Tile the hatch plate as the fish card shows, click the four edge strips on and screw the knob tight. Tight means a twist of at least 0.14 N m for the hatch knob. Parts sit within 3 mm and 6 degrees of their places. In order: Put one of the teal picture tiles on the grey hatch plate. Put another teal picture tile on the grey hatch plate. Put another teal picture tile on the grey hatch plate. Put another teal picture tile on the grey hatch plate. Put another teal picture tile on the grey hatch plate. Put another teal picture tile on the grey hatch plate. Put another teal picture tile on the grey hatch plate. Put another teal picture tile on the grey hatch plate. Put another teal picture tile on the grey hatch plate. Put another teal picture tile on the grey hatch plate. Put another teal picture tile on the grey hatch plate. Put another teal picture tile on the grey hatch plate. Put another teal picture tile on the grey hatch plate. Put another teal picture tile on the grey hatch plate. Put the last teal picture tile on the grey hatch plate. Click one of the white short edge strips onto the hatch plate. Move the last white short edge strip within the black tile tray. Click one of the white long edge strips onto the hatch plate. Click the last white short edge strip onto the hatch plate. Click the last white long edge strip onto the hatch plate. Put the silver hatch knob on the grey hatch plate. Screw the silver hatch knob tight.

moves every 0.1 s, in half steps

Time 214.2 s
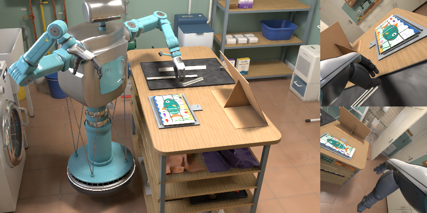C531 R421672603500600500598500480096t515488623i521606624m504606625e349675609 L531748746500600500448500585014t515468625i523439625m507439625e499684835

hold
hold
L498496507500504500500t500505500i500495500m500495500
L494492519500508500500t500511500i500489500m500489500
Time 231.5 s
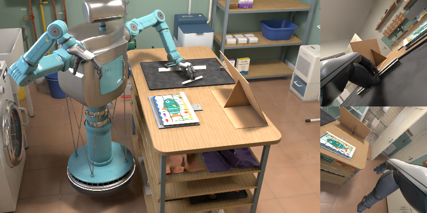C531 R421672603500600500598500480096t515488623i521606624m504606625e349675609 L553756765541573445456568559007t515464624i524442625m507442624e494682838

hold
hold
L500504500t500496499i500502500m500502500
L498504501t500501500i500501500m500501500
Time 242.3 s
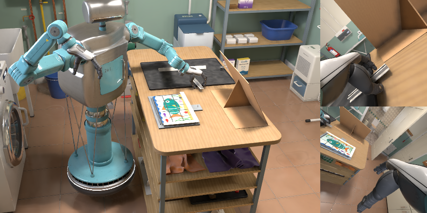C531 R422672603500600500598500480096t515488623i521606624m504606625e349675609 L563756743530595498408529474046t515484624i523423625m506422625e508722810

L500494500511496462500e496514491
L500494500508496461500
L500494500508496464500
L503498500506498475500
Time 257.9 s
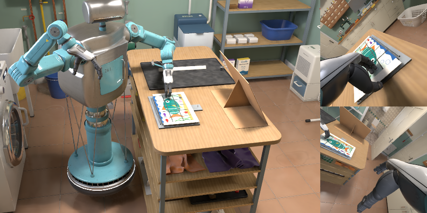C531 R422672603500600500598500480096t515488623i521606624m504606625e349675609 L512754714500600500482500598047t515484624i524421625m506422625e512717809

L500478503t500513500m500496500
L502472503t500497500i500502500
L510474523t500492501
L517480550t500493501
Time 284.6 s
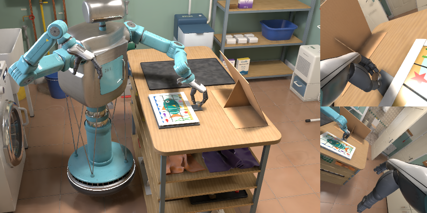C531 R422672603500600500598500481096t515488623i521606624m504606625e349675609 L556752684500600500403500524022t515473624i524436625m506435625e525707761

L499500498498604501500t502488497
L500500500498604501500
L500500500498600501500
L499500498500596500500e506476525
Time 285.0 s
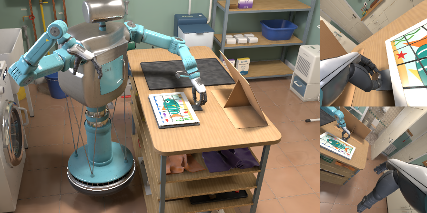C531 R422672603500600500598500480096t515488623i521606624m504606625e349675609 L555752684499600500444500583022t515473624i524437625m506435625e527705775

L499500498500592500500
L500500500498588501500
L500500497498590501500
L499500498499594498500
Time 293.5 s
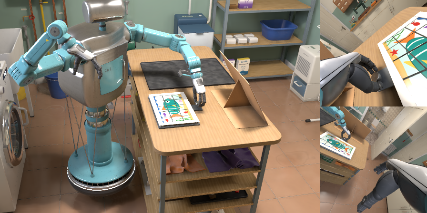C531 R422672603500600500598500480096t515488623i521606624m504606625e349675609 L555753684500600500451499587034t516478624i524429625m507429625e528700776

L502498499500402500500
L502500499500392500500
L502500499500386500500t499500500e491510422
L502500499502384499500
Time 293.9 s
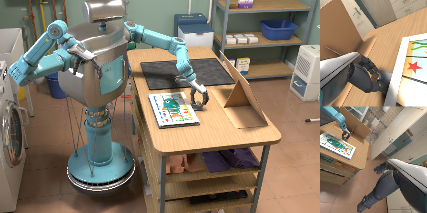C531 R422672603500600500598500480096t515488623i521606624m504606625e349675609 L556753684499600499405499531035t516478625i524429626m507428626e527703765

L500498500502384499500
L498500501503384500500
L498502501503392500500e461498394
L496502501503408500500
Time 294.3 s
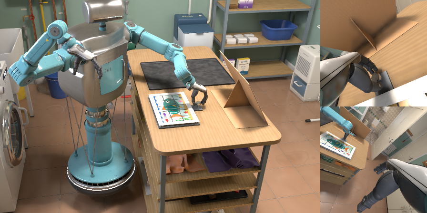C531 R422672603500600500598500480096t515488623i521606624m504606625e349675609 L556753684500600499412499453035t515478625i524429626m507428626e520704744

L497500502503434500500
L497500502503466500500
hold
hold
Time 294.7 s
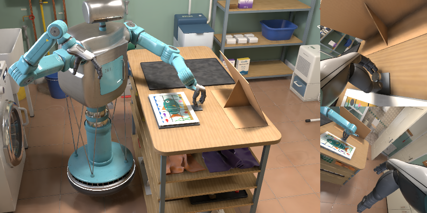C531 R422672603500600500598500480096t515488623i521606624m504606625e349675609 L555753684500600500431500428035t515478625i524429626m507428626e516703735

hold
L502500499500498500500t500494500i500507500m500506500
L502500499500494500500
L500500500500494500500t500494500i500507500m500506500
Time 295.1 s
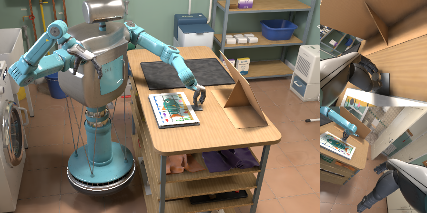C531 R422672603500600500598500480096t515488623i521606624m504606625e349675609 L556753684500600500432500426025t515474625i524434626m507433626e515703734

L500500500500494500500t500499500i500505500
L500500500500498500500t501495499i499503499m500503499
L499500498500508500500t501489497i499505498m499504498
L499502498500536500500t501485496i499506498m499506497
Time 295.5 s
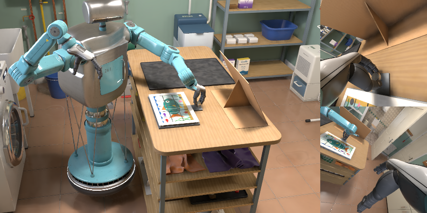C531 R422672603500600500598500480096t515488623i521606624m504606625e349675609 L556753684500600500430500429023t515473624i524435626m506434626e515703734

L500500500498566501500
L501500502498592501500i499508498m500508498e543502593
L501500502500606500500
L500500500500612500500m500507498
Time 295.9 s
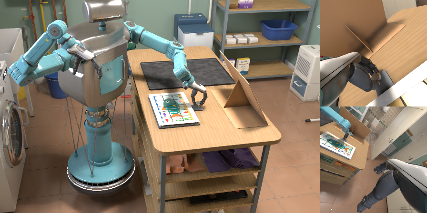C531 R421672603500600500598500480096t515488623i521606624m504606625e349675609 L556753684500600500401500488022t516473624i524437626m506435626e523704751

L500502500500614500500e528490604
L500502500498616501500
L500500500498614501500
L500502500498606501500e507482562
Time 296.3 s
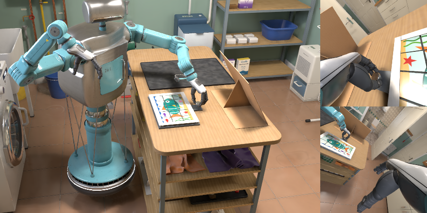C531 R422672603500600500598500481096t515488623i521606624m504606625e349675609 L555753684500600500423500564022t516473624i524437626m506435626e527702771

L500502500498600501500
L503502500498594501500
L503502500498588501500
L503500500500584500500
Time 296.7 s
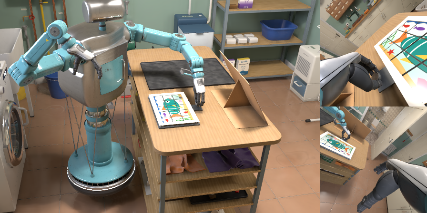C531 R421672603500600500598500480096t515488623i521606624m504606625e349675609 L555753684500600500471500596022t516473624i524437626m506435625e528699776

L504502499500586500500
L503502498500590500500t499486496
L503500498500588500500
L502502499500582500500
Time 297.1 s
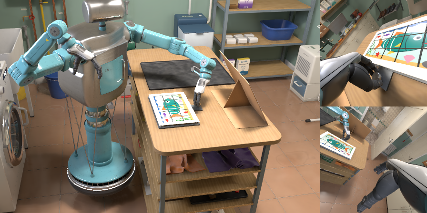C531 R421672603500600500598500480096t515488623i521606624m504606625e349675609 L555753684500600500540500592022t517473624i525437626m506436625e527701764

L502500499498564501500t497486496m500505498
L500500497500534500500
hold
hold
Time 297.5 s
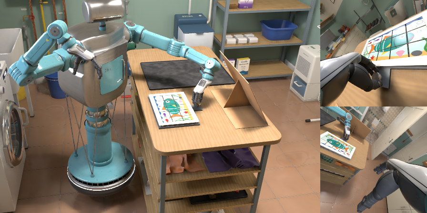C531 R421672603500600500598500481096t515488623i521606624m504606625e349675609 L555753684500600499559500581022t517473624i525437626m506436625e525700753

Lt496486496
L500500497501500502500t497489497i499505498m500504498
L500500497501502502500t499496499i499502499m500502499
Lt501500500i500499500m500499500
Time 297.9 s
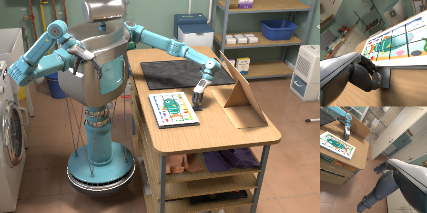C531 R421672603500600500598500480096t515488623i521606624m504606625e349675609 L555753684500600500560500580023t517474624i524436625m506435625e524699752

L502500499500498500500t500501500i500499500
L502500499500488500500t500501500i500498500m500498500
L502502499500470500500t499502500i500497500m500497500e513504548
L500500500500450500500t499504500i500494500m500494500
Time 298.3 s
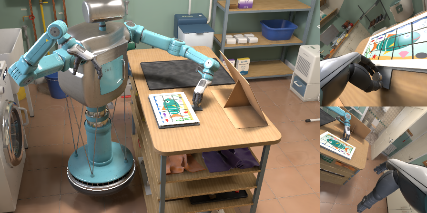C531 R422672603500600500598500480096t515488623i521606624m504606625e349675609 L556753684500600500548500588029t517477625i525433625m506433625e525700756

L500500500501430502500t498505500i500494500
L500500500500416500500t499502500
L500500500498412501500t499500500i499498500
L498500501498414501500
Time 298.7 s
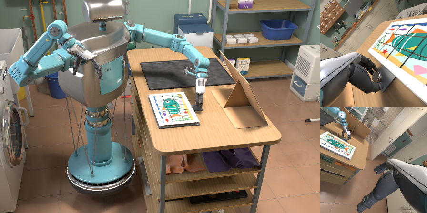C531 R422672603500600500598500481096t515488623i521606624m504606625e349675609 L556753684500600501491499600036t516479625i524428625m506428625e528700772

L497500500498416501500t499499500
L499500498498414501500
L502498499498412501500
L502498499500406500500
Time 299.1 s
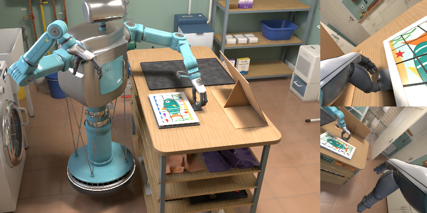C531 R422672603500600500598500480096t515488623i521606624m504606625e349675609 L555753684499600500435499576036t515479625i524428625m506428625e528698775

L500500500500398500500
L502500499499394498500
L502500499500394500500
L500500500502394499500e482508406
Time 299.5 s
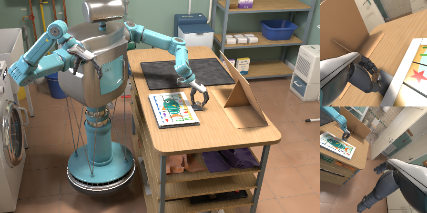C531 R422672603500600500598500480096t515488623i521606624m504606625e349675609 L556753684499600499401499512035t515479625i524428625m506428625e527702763

L500500500503394500500
L500500500503394500500
L498502501501394502500
L497502502503404500500
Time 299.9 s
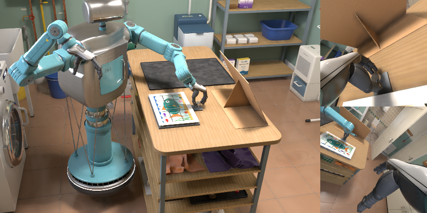C531 R422672603500600500598500480096t515488623i521606624m504606625e349675609 L556753684500600499419499441035t515479625i524428625m506428625e520703743

L496500501503418500500
L496500501503446500500
hold
L500502500500496500500
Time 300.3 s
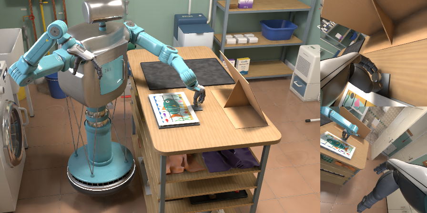C531 R421672603500600500598500480096t515488623i521606624m504606625e349675609 L556753684500600500442500418035t515479625i524428625m506428625e513701730

hold
L500500500
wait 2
L500502500500498500500t500495500i500504500m500504500
L500502500500494500500t500494500i500510500m500510500
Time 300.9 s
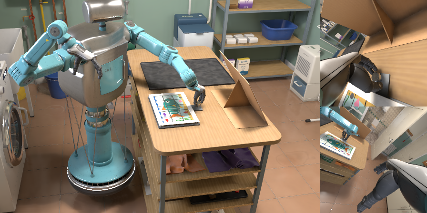C531 R422672603500600500598500480096t515488623i521606624m504606625e349675609 L556753684500600500442500418034t515478625i524429625m506429625e513701730

L500500500500494500500t500494500i500508500m500505500
L500498500500494500500t500495500i500506500m500505500
L499500498500498500500t500496499i500501499m500502499
L499500498500508500500t501491498i499503499m500505498
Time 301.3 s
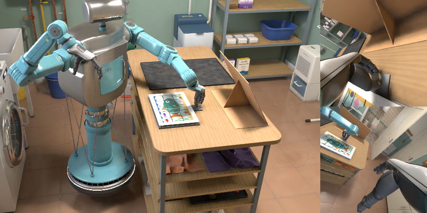C531 R422672603500600500598500480096t515488623i521606624m504606625e349675609 L556753684500600500446500416024t515474625i524435626m506434626e512701729

L500500500500534500500t501487496i499506498m500507497e527504540
L500500500500562500500t501487496
L500500500500584500500t501487496i499508498m500509497
L502500499500598500500
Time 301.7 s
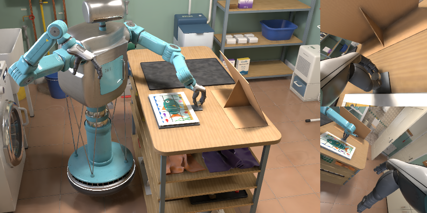C531 R422672603500600500598500481096t515488623i521606624m504606625e349675609 L556753684500600500418500443022t516472624i524435625m506435625e519703741

L502500499498604501500m500508497e541494602
L500500500498606501500i499506498
L500500500498606501500
L500500500500604500500e519486588
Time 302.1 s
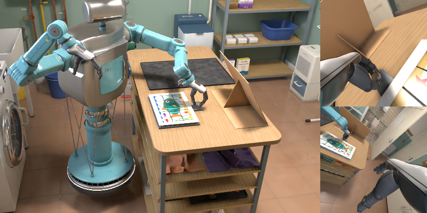C531 R422672603500600500598500481096t515488623i521606624m504606625e349675609 L556753684500600500401500516022t516473624i524436625m506435625e526702761

L502500499500604500500
L502500499498604501500
L500500500498598501500
L502500499498592501500e504480525
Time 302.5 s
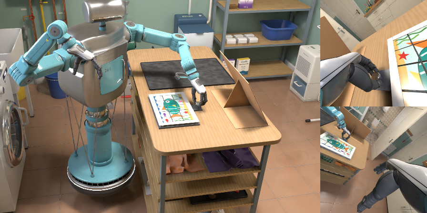C531 R422672603500600500598500480096t515488623i521606624m504606625e349675609 L555753684500600500437500578022t516473624i524436625m506435625e528699775

L502500499498586501500
L502498499498584501500t499486497
L502498499500582500500
L502500499500586500500
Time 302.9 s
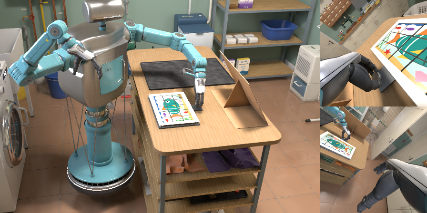C531 R422672603500600500598500480096t515488623i521606624m504606625e349675609 L555753684500600500493500600022t516473624i524436625m506436625e528698773

L502500499500590500500
L502500499499586498500
L502500499499576498500
L500500497500552500500
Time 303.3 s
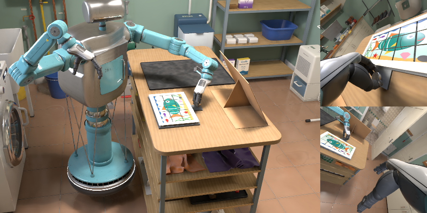C531 R421672603500600500598500480096t515488623i521606624m504606625e349675609 L555753684500600499550500586022t517473625i524436625m506436625e526700757

Lt497486496
hold
hold
hold
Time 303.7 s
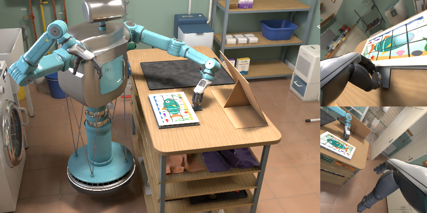C531 R421672603500600500598500481096t515488623i521606624m504606625e349675609 L555753684500600500558500581022t517473625i524436625m506436625e525699752

L500498497500504500500t498491498i500504499m500504499
Lt499498500i500501500m500501500
L500500497500498500500t500501500i500499500m500499500
L500500497502488499500t500501500i499498500m500499500
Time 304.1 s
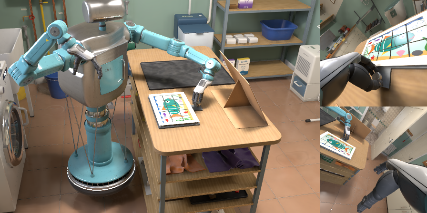C531 R421672603500600500598500480096t515488623i521606624m504606625e349675609 L555753684500600499558501581025t518475625i524435625m506435625e525699752

L500500500503468500500t499501500i500498500m500497500
L500500500501448502500t499501500i500497500m500497500e517504575
L501500502500428500500t499504499i500495500m500494500
L500502503500416500500t499503499
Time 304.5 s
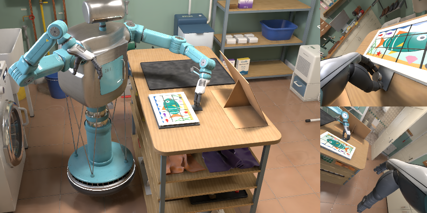C531 R422672603500600500598500480096t515488623i521606624m504606625e349676609 L556753684500600501521499598033t516478625i524430625m506430625e527699765

L498500501498414501500t499502499i500497500
L497498500498416501500t499500500
L499498498498418501500t499499500
L499500498498416501500
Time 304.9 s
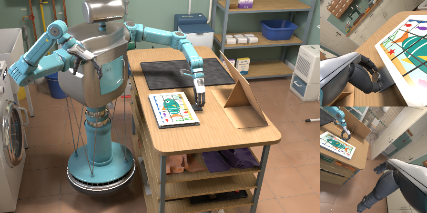C531 R422672603500600500598500480096t515488623i521606624m504606625e349675609 L555753684500600500462500592035t515479624i524429625m506428626e529696775

L500500500500416500500
L502500499500410500500
L502500499500400500500
L502500499499394498500
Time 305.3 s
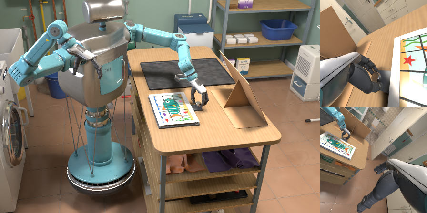C531 R422672603500600500598500480096t515488623i521606624m504606625e349675609 L555753684499600500413499549035t515478624i524428625m506428626e528697771

L502500499499394498500
L501500502502394499500e481510409
L501500502503394500500
L500500500503394500500
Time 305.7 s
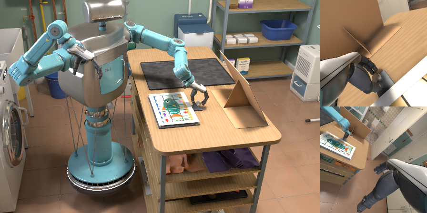C531 R421672603500600500598500480096t515488623i521606624m504606625e349675609 L556753684500600499403500476035t515478624i524428625m506428626e525700754

L498504501501392502500
L496502501501402502500
L496500501503418500500
L497500502503444500500
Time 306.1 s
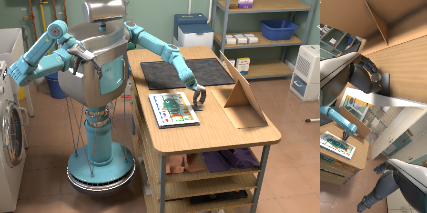C531 R422672603500600500598500480096t515488623i521606624m504606625e349675609 L556753684500600499437500422035t515478624i524428625m506428626e516701734

hold
L500502500500494500500
hold
hold
L500500500500498500500t500497500i500503500m500504500
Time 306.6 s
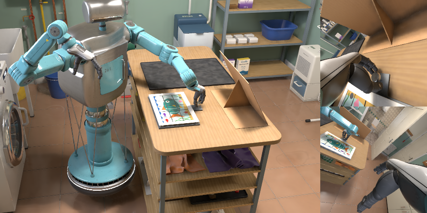C531 R422672603500600500598500480096t515488623i521606624m504606625e349675609 L556753684500600500442500418035t515478624i524428625m506428626e513700730

L498500501500496500500t500491500i500509500m500506500
L500500500500494500500t500490500i500507500
L500500500500494500500t500496500i500505500m500506500
L500500500500498500500t500499500i500501500m500501500
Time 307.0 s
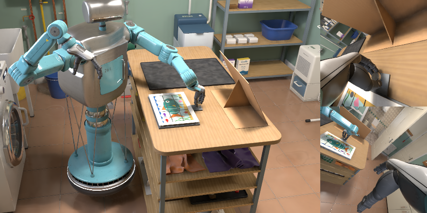C531 R421672603500600500598500480096t515488623i521606624m504606625e349675609 L556753684500600500445500416024t515473625i524434626m506433626e512700729

L500500500500508500500t501494498i499504499m500503498e509496508
L502500499500534500500t501489497i499506498m500505497e526500538
L500500500500562500500t502486496i499507498m500506497
L500500500500584500500
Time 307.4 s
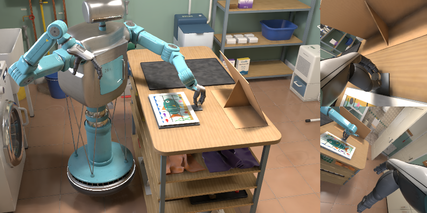C531 R421672603500600500598500480096t515488623i521606624m504606625e349675609 L556753684500600500428500431022t515472624i524436625m506434625e517701736

L500500500500598500500t501487497m500507498
L501500502500604500500e543492600
L503500500500606500500
L502500499500606500500
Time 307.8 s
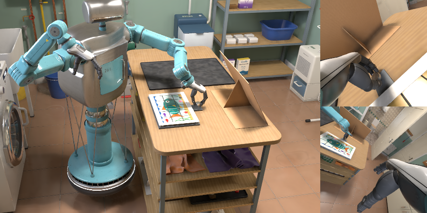C531 R421672603500600500598500481096t515488623i521606624m504606625e349675609 L556753684500600500401500486022t516472624i524436625m506435625e526700756

L502500499498606501500e517486590
L502502499498606501500
L500502500498604501500
L500500500500598500500
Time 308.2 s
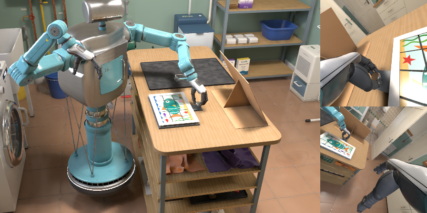C531 R421672603500600500598500480096t515488623i521606624m504606625e349675609 L555753684500600500424500565022t516472624i524436625m506435625e528698772

L502502499500590500500e504480525
L502500499498584501500
L502500499498582501500
L502500499497582500500
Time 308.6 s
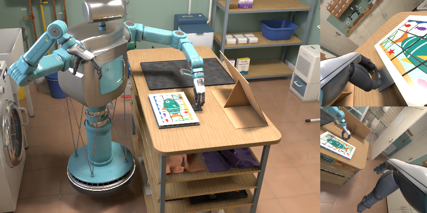C531 R421672603500600500598500480096t515488623i521606624m504606625e349675609 L555753684499600501477499597022t516473625i524436625m506435625e529696775

L502500499499586498500
L503502498500590500500
L503502498500586500500
L502502499500578500500t497486496m500504498
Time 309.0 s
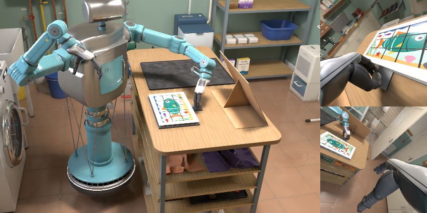C531 R421672603500600500598500480096t515488623i521606624m504606625e349675609 L556753684500600500537500593022t518473625i524436625m507436625e527699762

L499500498500554500500
L499500498500526500500
hold
hold
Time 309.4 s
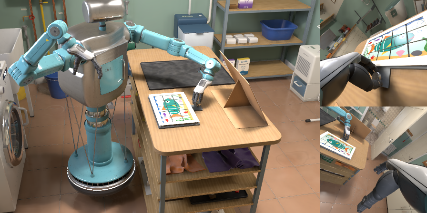C531 R422672603500600500598500481096t515488623i521606624m504606625e349675609 L555753684500600499559501581022t517472624i524436625m507435625e525698753

hold
L500500497502504499500t498491498i499504499m500504499
Lt499497500i500501500m500501500
L500500497500498500500t500501500i500499500m500499500
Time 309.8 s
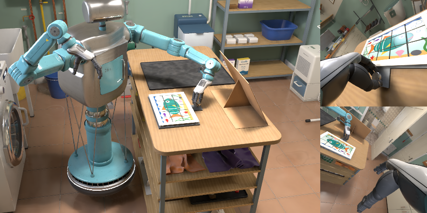C531 R421672603500600500598500480096t515488623i521606624m504606625e349675609 L555753684500600499560500580023t517473625i524436625m507435625e525698752

L500502497500486500500t500501500i500499500m500498500
L500502500501468502500t499501500i500498500m500497500
L500502500503448500500t499501500i500497500m500497500e516502571
L500500500500430500500t499504499i500494500m500496500
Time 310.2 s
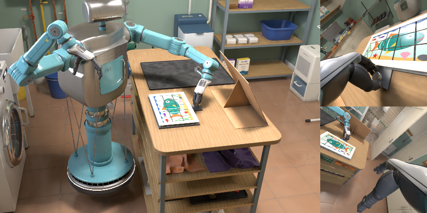C531 R422672603500600500598500480096t515488623i521606624m504606625e349675609 L556753684500600500541500591028t516476625i525433626m507432625e527699760

L500500500500416500500t499504499
L498500501498414501500t499502499i499497500m500497500
L498498501498418501500t499500500
L497500500498420501500
